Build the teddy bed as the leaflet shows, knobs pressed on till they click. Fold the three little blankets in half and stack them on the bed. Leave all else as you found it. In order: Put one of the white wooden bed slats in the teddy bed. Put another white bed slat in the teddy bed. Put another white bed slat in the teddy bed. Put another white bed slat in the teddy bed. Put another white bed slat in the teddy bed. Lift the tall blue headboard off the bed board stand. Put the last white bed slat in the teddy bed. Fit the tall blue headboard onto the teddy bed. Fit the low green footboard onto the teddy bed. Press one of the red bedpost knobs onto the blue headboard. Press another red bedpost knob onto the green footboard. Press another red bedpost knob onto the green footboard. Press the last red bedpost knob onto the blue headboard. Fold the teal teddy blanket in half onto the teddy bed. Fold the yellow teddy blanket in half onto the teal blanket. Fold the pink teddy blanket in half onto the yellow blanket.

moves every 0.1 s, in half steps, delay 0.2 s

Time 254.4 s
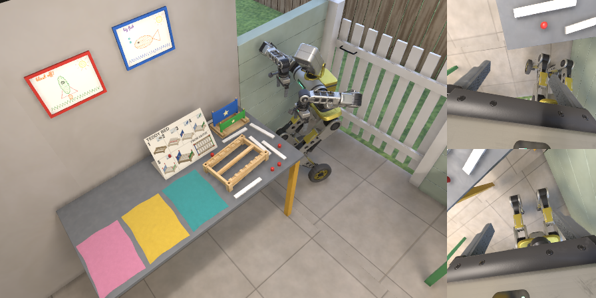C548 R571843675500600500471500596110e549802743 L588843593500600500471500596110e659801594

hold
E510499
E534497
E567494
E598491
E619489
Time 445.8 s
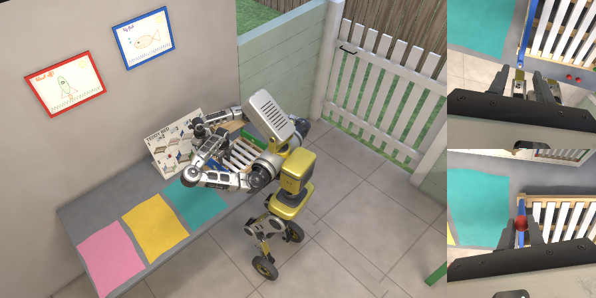C548 R440851557499600500554500584023e510797576 L474837522500600500572500569045e439782459

R500516500
R500518500
R500520500
R499520501
R499522501
R499524501
hold
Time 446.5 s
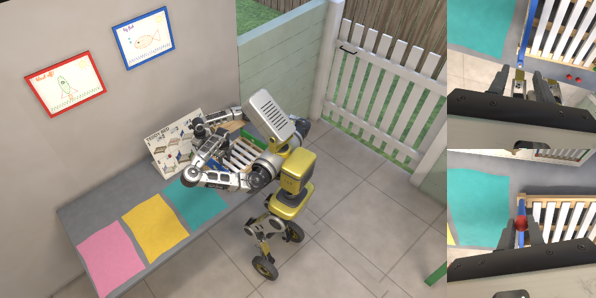C548 R440852557499600500554501584023e510797576 L474837522500600500572500569045e439782459

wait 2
R500518500
R500514500
R500510500
R500506500
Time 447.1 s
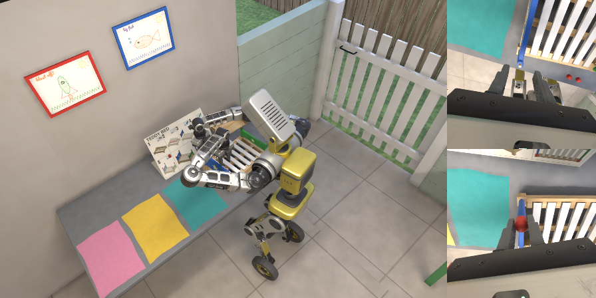C548 R440852557499600500554500584023e510798576 L474837522500600500572500569045e439782459

R500502500
R500498500
R500494500
R500492500
R499492501
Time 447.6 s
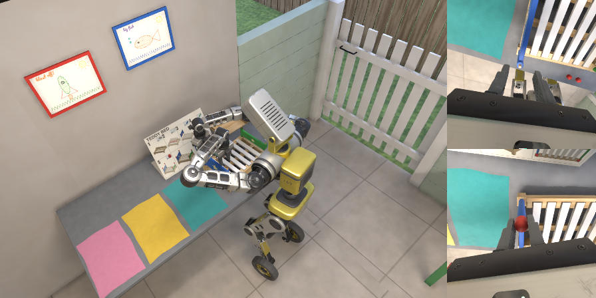C548 R440852557500600500554500584023e510798576 L474837522500600500572500569045e439782459

hold
hold
hold
R500502500
R500506500
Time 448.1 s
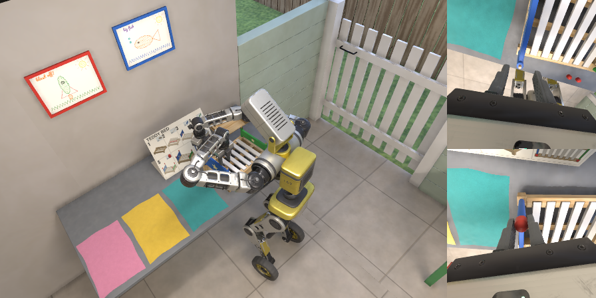C548 R440851557500600500554500584023e509797576 L474837522500600500572500569045e439782459

R501508501
R501508501
hold
hold
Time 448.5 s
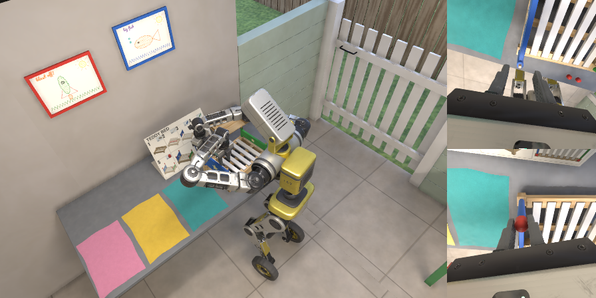C548 R440852557500600500554500584023e510798576 L474837522500600500572500569045e439782459

R500504500501500499517
hold
hold
hold
hold
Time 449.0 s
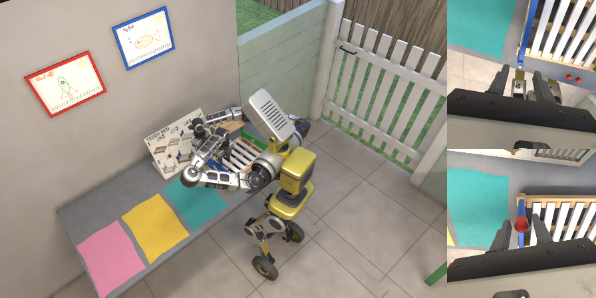C548 R440852557500600500554500584040e509798576 L474837522500600500572500569045e439782459

hold
R500490500
R500478500
R500462500e506474494
R507454504
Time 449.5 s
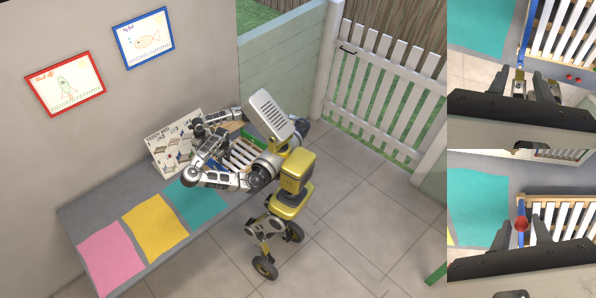C548 R440851557500600500554500584040e509798576 L474837522500600500572500569045e439782459

R532462516500502500500
R559478529500504500500
R573494537500504500500
R579504537499504499500
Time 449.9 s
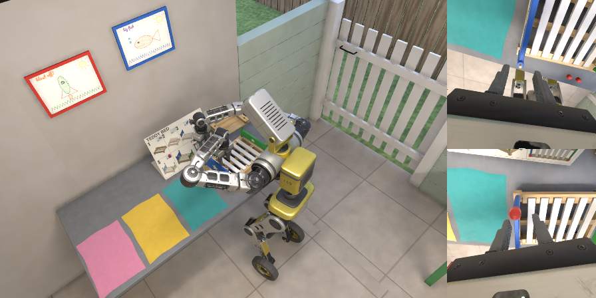C548 R445843559500600501555500584040e512792580 L474837522500600500572500569045e439782459

R580506536499506499500e563486575
R579508537e566486567
R580508539499504499500
R580508539499506499500
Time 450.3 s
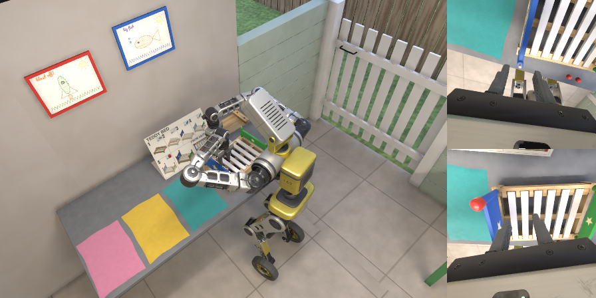C548 R462843568500600500558500582040e525788598 L474837522500600500572500569045e439782459

R579508537500506500500
R579508537501504499500
R582508537500504497500
R582508537499506499500e579500535
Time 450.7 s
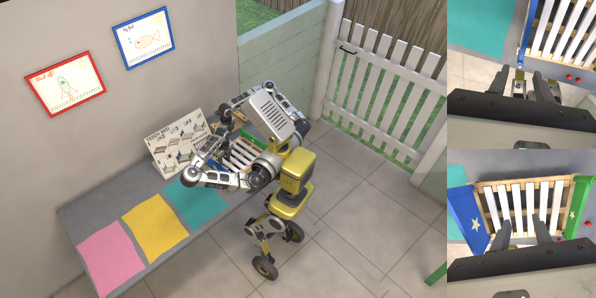C548 R480845576499600500561500579040e540787611 L474837522500600500572500569045e439782459

R579508537499506499500
R579508535
R582510532501504499500
R582512529501506499500
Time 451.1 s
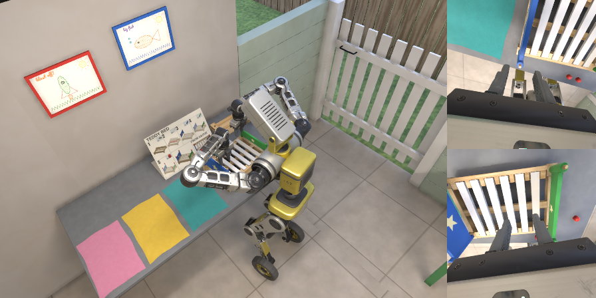C548 R497846585500600500564500577040e558788620 L474837522500600500572500569045e439782459

R582514526499506499500
R582514526499506499500
R583516522500506500500
R583516519501506499500
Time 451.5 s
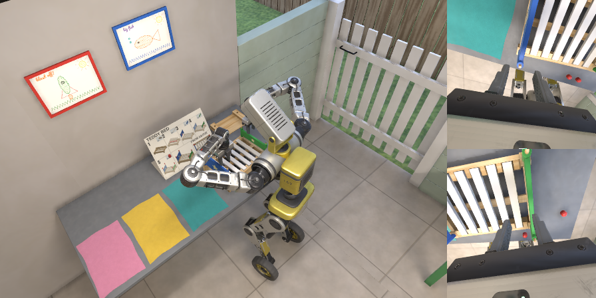C548 R516849591500600500567500574040e578792624 L474837522500600500572500569045e439782459

R582516520500506497500
R582518520499506499500
R583518519500506500500
R583520519501506499500
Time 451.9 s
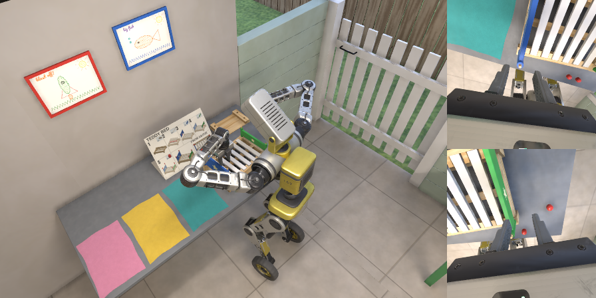C548 R534853596500600500570500571040e599799622 L474837522500600500572500569045e439782459

R578530519501506499500
R571544517499504499500
R558560513499502499500
R544572507e544524456
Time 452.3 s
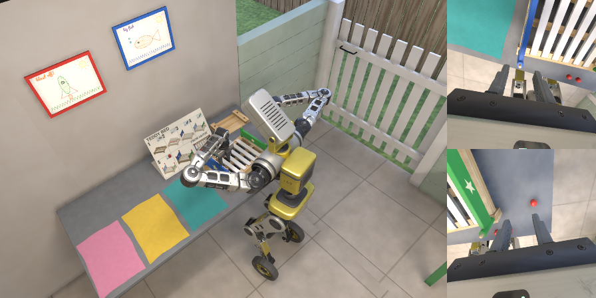C548 R552859600500600500573500568040e621808612 L474837522500600500572500569045e439782459

R531576503
R520576503
R513568502
R504556501
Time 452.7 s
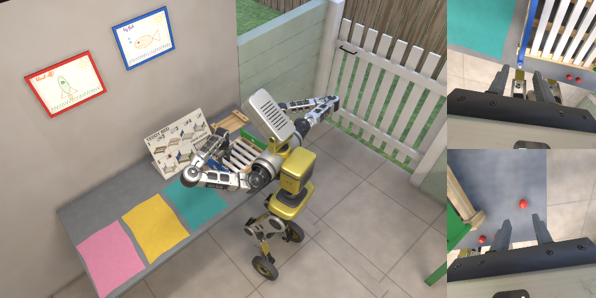C548 R561875602500600500574500568040e632813603 L474837522500600500572500569045e439782459

R500540500
R500524500
R500510500
hold
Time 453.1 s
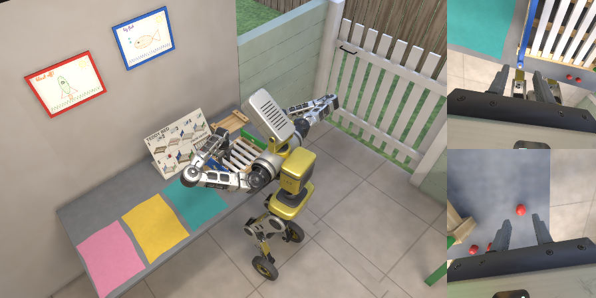C548 R562886602500600500574500567040e632812604 L474837522500600500572500569045e439782459

hold
R500508500
R500516500
R500526500
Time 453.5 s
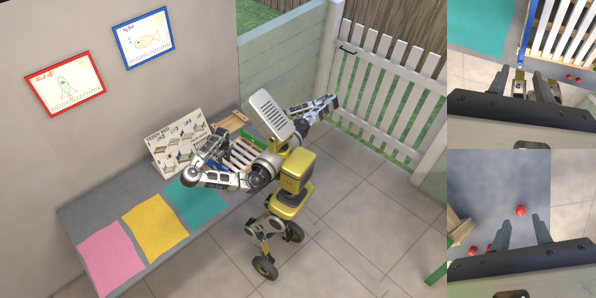C548 R562887602500600500574500567040e631812604 L474837522500600500572500569045e439782459

R499534499
R497534500
R500530500
R500528500
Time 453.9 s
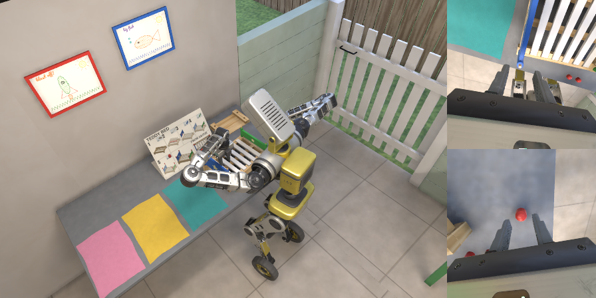C548 R562894602500600500574500567040e629812606 L474837522500600500572500569045e439782459

R500526500
R500522500
R500516500
R500508500
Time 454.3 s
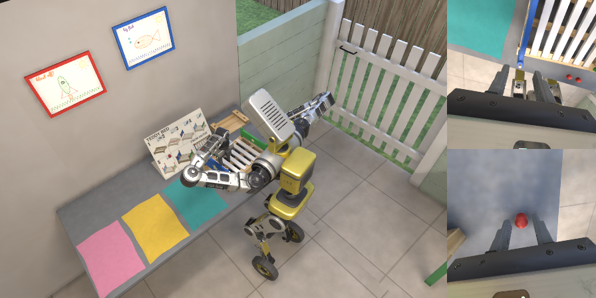C548 R562900602500600500574500567040e625812609 L474837522500600500572500569045e439782459

hold
hold
R500500500500500500460
hold
hold
